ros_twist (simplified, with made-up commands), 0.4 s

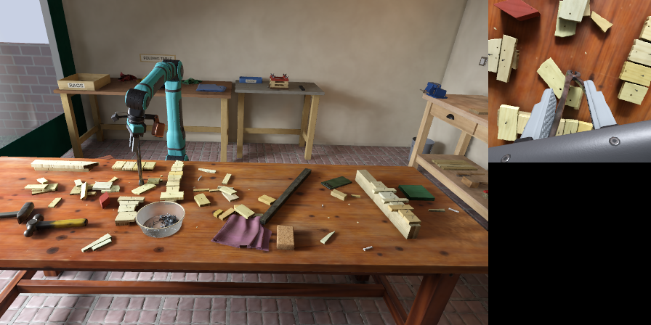R 587 -84 981, 1 -19 -98, -87 -49 9, 36. Base. Camera 1882 379 1543, -90 3 -44, 2 100 4

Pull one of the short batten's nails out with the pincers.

twist: {linear: {x: 0.013, y: 0.005, z: 0.000}, angular: {x: 0.04, y: 0.05, z: -0.77}}
gripper: {position: 0.036}
cmd_vel: {linear: {x: 0.000, y: 0.000}, angular: {z: 0.000}}
